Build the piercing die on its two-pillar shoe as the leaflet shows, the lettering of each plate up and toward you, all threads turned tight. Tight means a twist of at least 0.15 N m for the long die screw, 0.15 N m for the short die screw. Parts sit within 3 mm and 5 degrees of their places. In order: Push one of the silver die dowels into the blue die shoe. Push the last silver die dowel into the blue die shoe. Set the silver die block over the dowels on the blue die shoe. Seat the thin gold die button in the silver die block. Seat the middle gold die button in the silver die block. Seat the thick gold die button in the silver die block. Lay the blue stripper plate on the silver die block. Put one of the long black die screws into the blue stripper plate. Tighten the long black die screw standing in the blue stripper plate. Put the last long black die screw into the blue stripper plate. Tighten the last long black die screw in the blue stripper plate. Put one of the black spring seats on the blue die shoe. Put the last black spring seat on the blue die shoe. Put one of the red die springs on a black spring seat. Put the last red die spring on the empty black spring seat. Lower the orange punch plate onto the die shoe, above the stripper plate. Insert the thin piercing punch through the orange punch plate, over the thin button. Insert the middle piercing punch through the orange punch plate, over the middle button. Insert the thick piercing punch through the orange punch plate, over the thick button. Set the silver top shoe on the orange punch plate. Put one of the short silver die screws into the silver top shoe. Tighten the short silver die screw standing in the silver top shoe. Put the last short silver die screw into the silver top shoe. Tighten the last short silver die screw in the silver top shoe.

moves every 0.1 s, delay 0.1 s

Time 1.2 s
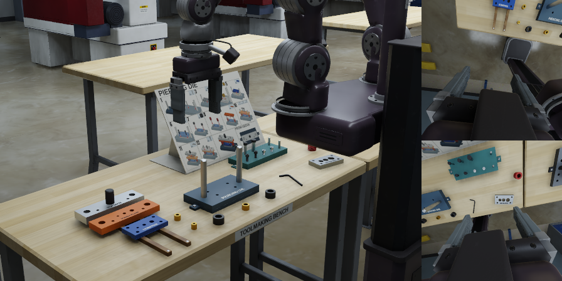C519 R569609713500600500571500570094e596500676 L488587541501600500572499570094e537484566

B501524511
hold
hold
hold
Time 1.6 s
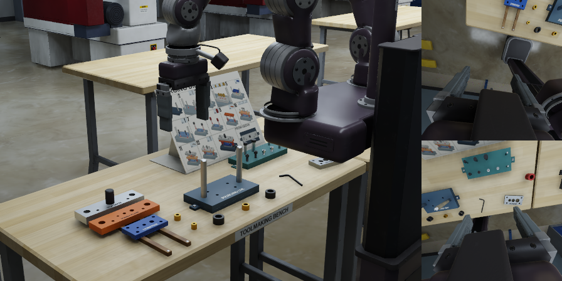C519 R560609706500600501569499572094e585500669 L483588533501600501570499572094e531484557

hold
hold
hold
hold
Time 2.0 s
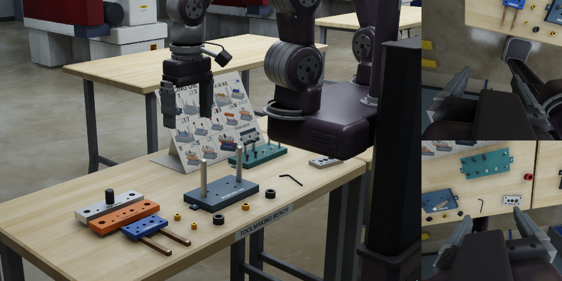C519 R561610707500600500569500572094e585500669 L484587534501600500570500571094e530484557

hold
hold
hold
R501502504
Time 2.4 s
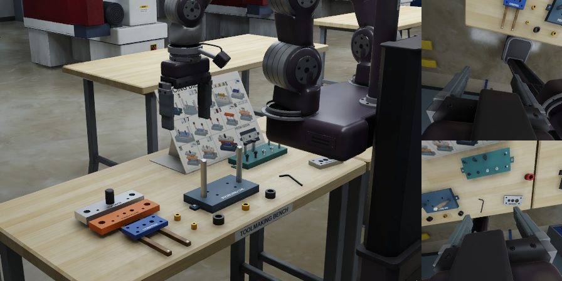C519 R561610707500600500569500572094e585500669 L484587534501600500570499571094e530484557

R500506507500501500460
R499516513500502500460
R499526519500503500460
R499535523500505500470
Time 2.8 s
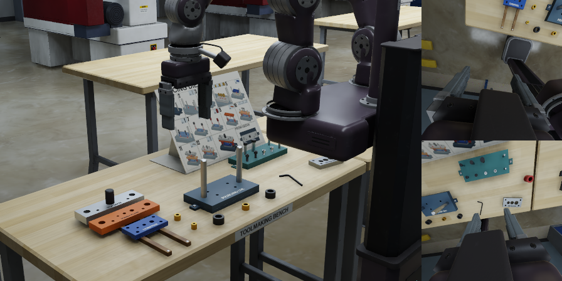C519 R560614711500600500571500571040e584503672 L484587533501600500570499571094e530484557

R500540525500506500500
R500543526501507500500
R499543526501507501500
R499542525501507501500
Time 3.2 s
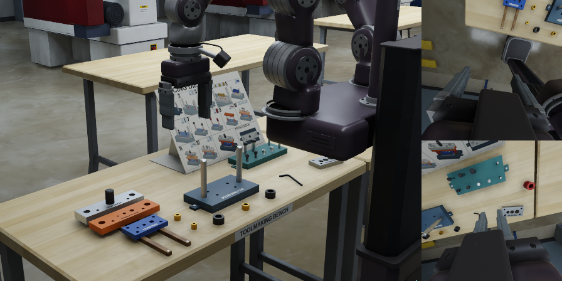C519 R560632722500600499577500564024e579517685 L484587534501600500570499571094e530484557

R499541525501508500500
R499542526501508500500
R499542525501506500500
R499539522502505501500
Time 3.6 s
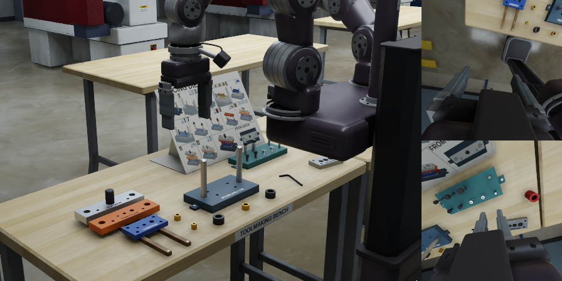C519 R559650733500600499583500555024e577535696 L484587534501600500570499571094e530484557

R500535518502504501500
R500525510
R500514504
R500507500
